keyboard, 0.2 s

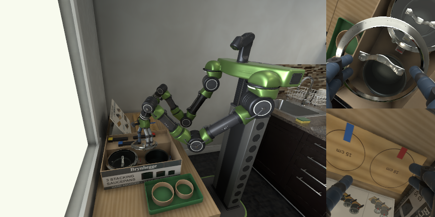R -60 572 1224, -6 100 -7, 71 -1 -71, 90, tips 0 -54 145, 12 53 147, -12 53 147. L -95 540 732, 4 95 -30, -60 27 75, 92, tips 0 57 148, 12 -52 147, -12 -52 148. Base. Camera 768, 1 40 92, 100 -3 0

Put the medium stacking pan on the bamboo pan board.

R> a11 r3 s48 k1 q2 j1 L> a27 r18 s30 k12 q3 l3 z34
